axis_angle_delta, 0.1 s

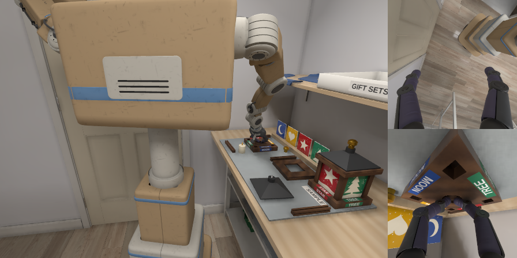R 548 -426 43, 54 -30 -79, 49 87 0, 4, tips 0 -10 146, 0 10 146. L 274 331 408, -1 0 -100, -72 -70 1, 126, tips 0 75 146, 0 -74 147. Base. Camera -571 -188 543, 92 14 -36, 14 -99 -1

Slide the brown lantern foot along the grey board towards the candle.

right position: -0.1 0.1 0.0; gripper: 0.5; thumb: 0.0 -0.1 0.0; index: 0.0 0.0 0.0
left position: 0.0 0.0 0.0
base: 0.0 0.0 0.0
